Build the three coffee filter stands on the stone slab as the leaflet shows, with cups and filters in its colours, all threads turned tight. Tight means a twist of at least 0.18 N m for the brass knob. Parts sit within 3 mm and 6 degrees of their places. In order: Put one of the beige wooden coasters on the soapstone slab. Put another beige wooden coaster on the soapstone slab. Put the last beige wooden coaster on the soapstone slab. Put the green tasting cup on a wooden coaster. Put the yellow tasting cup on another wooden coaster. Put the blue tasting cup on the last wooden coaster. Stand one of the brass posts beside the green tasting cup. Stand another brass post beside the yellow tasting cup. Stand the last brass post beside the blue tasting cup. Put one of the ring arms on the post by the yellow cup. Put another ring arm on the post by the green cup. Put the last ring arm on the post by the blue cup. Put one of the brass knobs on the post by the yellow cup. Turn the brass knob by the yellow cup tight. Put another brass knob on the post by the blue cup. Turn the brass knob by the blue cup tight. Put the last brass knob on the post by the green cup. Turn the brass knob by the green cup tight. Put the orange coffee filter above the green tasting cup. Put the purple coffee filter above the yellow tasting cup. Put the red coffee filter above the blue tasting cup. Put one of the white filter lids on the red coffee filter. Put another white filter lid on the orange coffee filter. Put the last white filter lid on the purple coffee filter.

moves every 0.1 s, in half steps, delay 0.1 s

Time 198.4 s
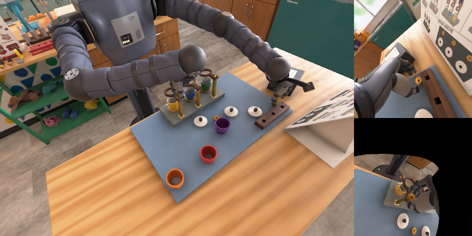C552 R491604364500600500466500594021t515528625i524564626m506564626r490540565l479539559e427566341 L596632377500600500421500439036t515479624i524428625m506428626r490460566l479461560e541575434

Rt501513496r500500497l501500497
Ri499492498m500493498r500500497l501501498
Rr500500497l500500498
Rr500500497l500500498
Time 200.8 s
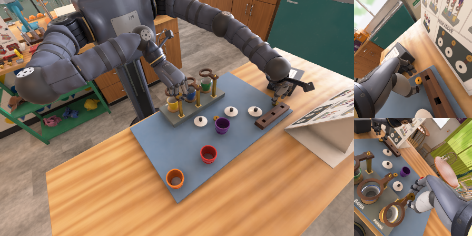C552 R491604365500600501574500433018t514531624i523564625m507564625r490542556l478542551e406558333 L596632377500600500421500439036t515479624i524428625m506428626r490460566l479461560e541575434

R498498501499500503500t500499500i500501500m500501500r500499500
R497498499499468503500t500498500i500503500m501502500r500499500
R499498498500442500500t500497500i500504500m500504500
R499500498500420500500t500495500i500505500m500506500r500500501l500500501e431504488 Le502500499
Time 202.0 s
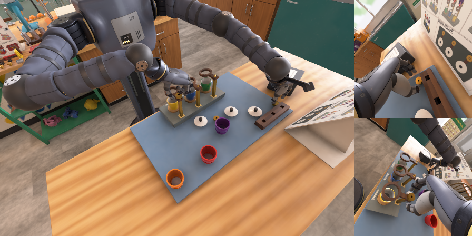C552 R491604364499600500586501551036t515521624i524573625m507572625r490540565l479539559e395562332 L596632376500600500421501439036t515479624i524428625m506428626r490460566l479461560e542575434

R503500501500404500500
R503500501499400498500
R501500502500398500500
R500500500500400500500t500504500i500495500m500495500e593492531
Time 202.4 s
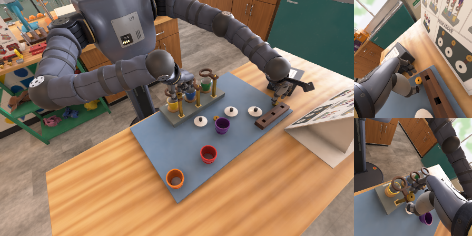C552 R491604364500600500532500595037t515521624i524573625m507573625r490540566l479539560e409566334 L596632376500600500421501439036t515479624i524428625m506428626r490460566l479461560e542575434

R500500500500416500500t500511500i500488500m500488500
R500500500498438501500t500511500i500488500m500488500
R500500500498466501500t500510500i500495500m499494500
R499500498498488501500t500499500
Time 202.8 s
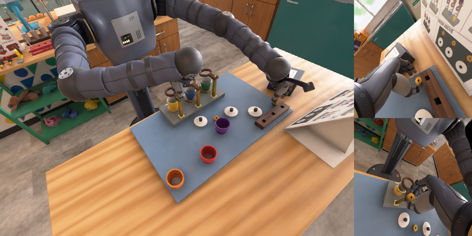C552 R491604365500600501471499596020t515528624i524563626m507564626r490540566l479539560e425565340 L596632377500600500421500439036t515479624i524428625m506428626r490460566l479461560e542575434

Rt501505498i499497499m499496498r500500499l500500499
Rt501510497i499494498m500493497r500500497l500500498
Rt501515496i499493498m500493497l501500497
R501500502500506500500t501514496r500500497
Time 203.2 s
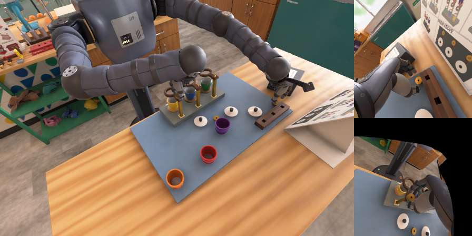C552 R491604364500600500466499594019t515529624i524562625m506562626r490540565l479539559e427564341 L596632376500600500421501439036t515479624i524428625m506428626r490460566l479461560e542575434

R501500502500528500500t501514496i499493498m500492497r500500497l501501497
R498500501500554500500e453502478
R497500499498580501500r500500497l500500498
R497500499497596499500r500501497l500500498
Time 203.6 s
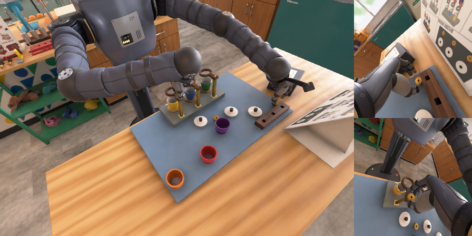C552 R491604365499600500486500599017t515530624i524562625m506562625r490540561l479540555e422565339 L597632377500600500421500439036t515479624i524428625m506428626r490460566l479461560e542575434

R497500499499602498500e404496471
R497500499501602497500r500501498l500501498
R498500501500600500500
R498500501500596500500
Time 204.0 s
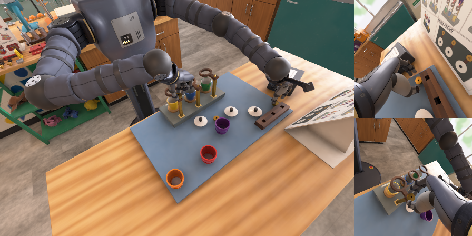C552 R491604364499600500564501577017t514530624i524561625m506562625r490541558l479540553e399563332 L596632377500600500421500439036t515479624i524428625m506428626r490460566l479461560e542575434

R499500503499590498500r500501499l500501499e449462494
R499500503499584498500
R499500503500582500500e488480500
R501500502500586500500r499501499l500501499e511526499
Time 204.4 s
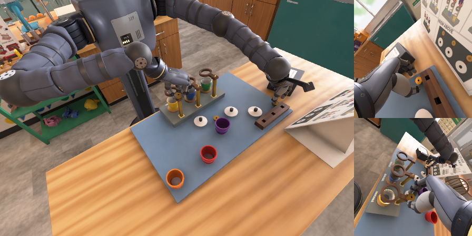C552 R491604365499600500596501529017t514530624i524561625m506562625r490541557l478541552e393557331 L596632377500600500421500439036t515479624i524428625m506428626r490460566l479461560e542575434

R501500502499590498500
R500500500497596499500
R501500502498598501500
R504498503498584501500
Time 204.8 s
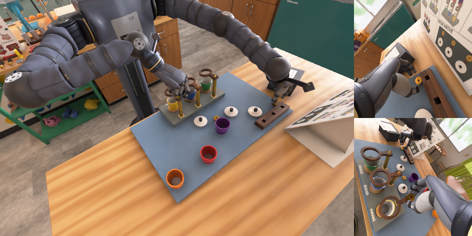C552 R491604365500600501589500454017t514530624i524561625m506562625r490542556l478542551e402559332 L596632376500600500421501439036t515479624i524428625m506428626r490460566l479461560e542575434

R503498501498564501500t502510498i499495499m500494498r500501500e561478514
Rt501503500i500499500m500498500r500501500
R497498499498502501500t500499500i500501500m500501500r500499500
R497500499498472501500t500498500i500503500m500502500r500499500
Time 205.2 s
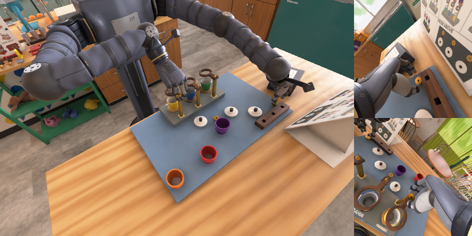C552 R491604365500600500567500425019t514529625i525562626m506563626r490543556l478542551e409557334 L597632377500600500421500439036t515479624i524428625m506428626r490460566l479461560e542575434

R497500499501446502500t500497499i500504499m500503499
R498500501501422502500t500496500i500505500m500505500l500500501e436504488
R498500501500406500500t501493500i500508500m500509500r500498503l500499501
R499500498502406499500t501495500i499507500m500507500r500499506l501498505e444504495 Le499500498
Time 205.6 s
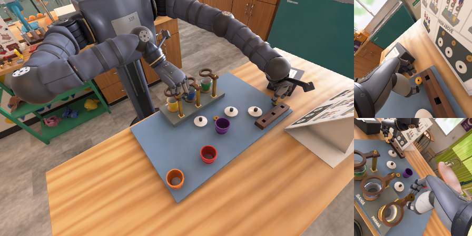C552 R491604365499600500589501454025t514526624i525566625m506566625r490542556l478542551e401557332 L596632377500600500421500439036t515479624i524428625m506428626r490460566l479461560e542575434

R499500498502412499500r500499505l501499503
R501498497501414497500l501498505
R502500499502416499500r500500502l500499504
R502500499502414499500r500500502l500499504e519516501
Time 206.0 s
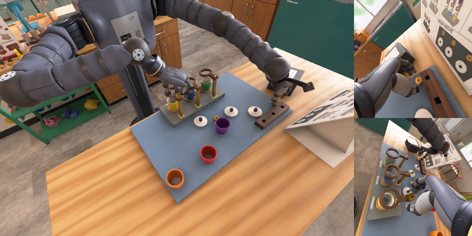C552 R491604365499600499598501520037t515521624i524573625m506573625r490540562l478540555e393559331 L596632376500600500421501439036t515479624i524428625m506428626r490460566l479461560e542575434

R500500500502412499500r500500502
R500500500500410500500r500500502e554514506
R500500500500406500500r500500502l501500501
R502498499500402500500r500500502
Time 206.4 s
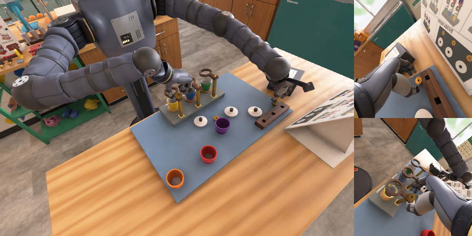C552 R491604365499600500565501576037t515521624i524573625m506573625r490540564l478539559e400563332 L596632376501600500421501439036t515479624i524428625m506428626r490460566l479461560e542575434

R503500501500398500500
R501502502500400500500t500504500i500497500m500496500e593496531
R501500502500414500500t500511500i500489500m500488500
R500498500498434501500t500511500m500488500
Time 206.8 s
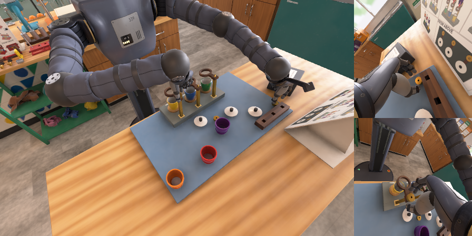C552 R491604365500600501497499600036t515521624i524572625m506572625r490540566l479539560e418565337 L596632376500600500421500439036t515479624i524428625m506428626r490460566l479461560e542575434

R499500498498462501500t500511500i500489500m500492500
R499500498t500498500i500498500m500500499
Rt500504498m500497498l500500499
Rt501510496i499498498m500494497r500500497l500500497
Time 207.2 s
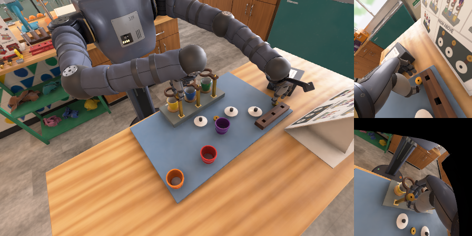C552 R491604365500600501466500594021t515527625i524563626m507564626r490540566l479539560e426564341 L596632377500600500421500439036t515479624i524428625m506428626r490460566l479461560e542575434

Rt501511497m500495498l501500497
Ri499497499m499495499r500500497
R500500500500504500500t500509498r500500497l501501497
R500500500500526500500
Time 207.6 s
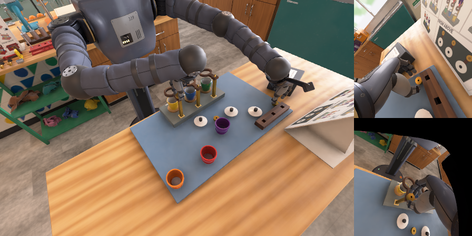C552 R491604364500600500466500594019t515529624i524563625m507563625r490540563l479539557e426564341 L596632377500600500421500439036t515479624i524428625m506428626r490460566l479461560e542575434

R498500501500552500500m500494498r500500497e456500479
R497500499500576500500i500496499r500500497l500500498
R497500499498594501500
R497500499500602500500t501511497m500493497r500501497l500500498e411496472
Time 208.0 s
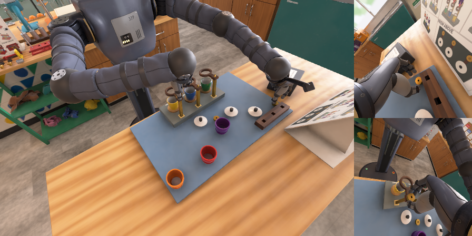C552 R491604365500600500501500600019t514529624i524563625m506563626r490540560l479540554e418565337 L596632376500600500421500439036t515479624i524428625m506428626r490460566l479461560e541575434

R498500501500602500500t502513497i499496499l500501498
R498500501499598498500t502514496m500493497
R498500501499596498500i499496499r500501499
R498500501501590497500m499492497l500501499e454462496
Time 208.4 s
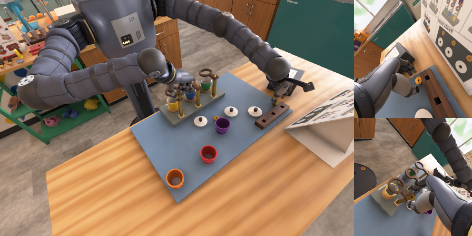C552 R491604364499600499569501573018t514530624i524562625m507563625r490541557l479541552e400563332 L596632376500600500421500439036t515479624i524428625m506428626r490460566l479461560e542575434

R499500503500584500500r499501499 Le498500501
R499500503500584500500e489474501
R499500503499584498500e504518500
R501500502497586499500e525530500
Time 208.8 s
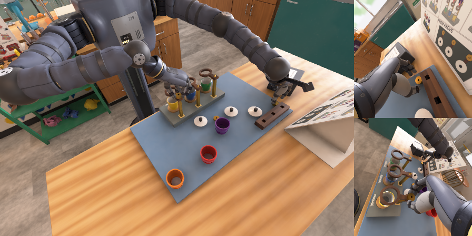C552 R491604365499600501599501516018t514530624i524562625m506563625r490542556l478542551e393556331 L596632377500600500421500439036t515479624i524428625m506428626r490460566l479461560e542576434

R501500502498592501500
R501500502498598501500
R503498501498588501500
R503498501498568501500t501510498m500494498r500501500e560476512
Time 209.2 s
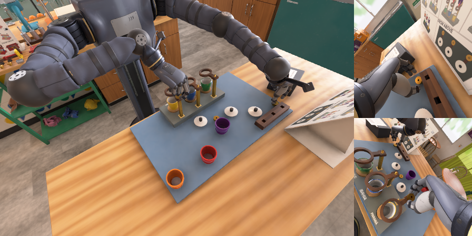C552 R491604365500600501582500443018t515530624i524562625m506563625r490542556l478542551e405559333 L596632376500600500421501439036t515479624i524428625m506428626r490460566l479461560e541575434

R500498500498538501500t501504499i500498499m500498499
R498498501498508501500t500499500i500501500m500501500r500499500
R497500499498476501500t500498500i500502500m500502500r500499500
R499500498500450500500t500497500i500504500m500503500e456498490
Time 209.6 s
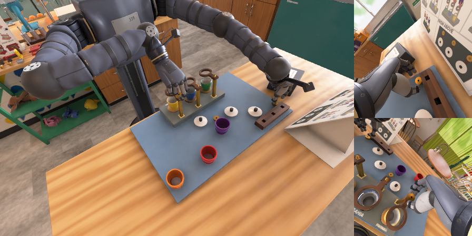C552 R491604365500600500567500426020t514529624i524563625m506564625r490542556l478542551e409556334 L596632377500600500421500439036t515479624i524428625m506428626r490460566l479461560e542575434

R499500498501426502500t500496500i500504500m500504500
R498500501501410502500t500493500i500507500m500508500r500499502l500499501
R498500501502406499500t501495500i500506500m500506500r500499506l501498505e442506494 Le500500500
R499498498501410497500r500499505l500499504
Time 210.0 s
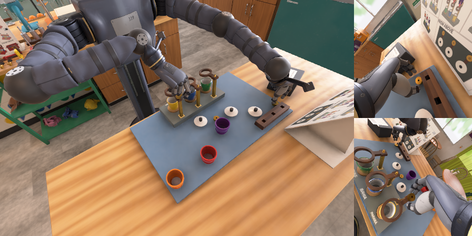C552 R491604365498600500595502468029t514524624i524568625m506569625r490541557l478541551e398557332 L596632377500600500421500439036t515479624i524428625m506428626r490460566l479461560e541575434

R501498497501414497500l500499503
R501500497502416499500r500500502l501498503
R502500499502416499500r500500502l501498503e518516499
R500500500502414499500r500500502
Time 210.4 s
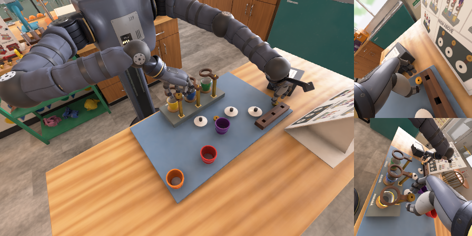C552 R491604365499600500595501533036t515521624i524572625m506573625r490540562l478539556e393560331 L596632377500600500421501439036t515479624i524428625m506428626r490460566l479461560e542575434

R500500500500412500500r500500502e551516506
R500500500500406500500r500500502l500501501
R502498499500400500500r500500502
R503500501500398500500l500501501e589506524
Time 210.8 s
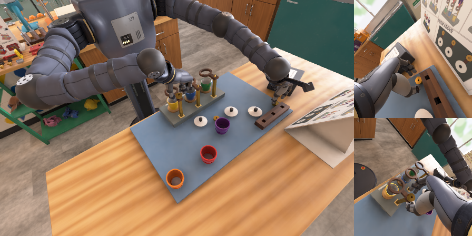C552 R491604364500600500554500584037t515521624i524572625m506573625r490540564l479538558e403563333 L596632376501600500421501439036t515479624i524428625m506428626r490460566l479461560e542575434

R501502502500400500500t500502500i500499500m500497500r500500501
R501500502500412500500t500510500i500490500m500489500
R500500500498430501500t500511500i500489500m500488500
R499500498498458501500t500511500i500489500m500489500
